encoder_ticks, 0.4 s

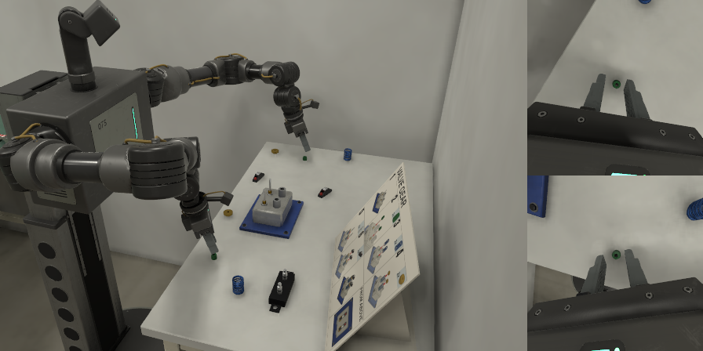R joints 103 13 -109 131 -68 -15 -5, 421 -78 49, 23 14 -96, 50 -86 0, 30. L joints 74 70 -68 97 -84 -21 -43, 528 552 55, 33 15 -93, 40 -92 0, 30. Torso joints 724. Base. Camera 848 -981 830, -26 83 -50, 95 30 0
3225,2201,812,3533,1271,1873,1987,30,2888,2843,1278,3147,1097,1815,1554,30,724,0,0,2048

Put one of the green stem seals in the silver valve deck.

3226,2203,813,3534,1271,1874,1985,30,2916,2842,1229,3145,1114,1831,1566,30,723,0,0,2048
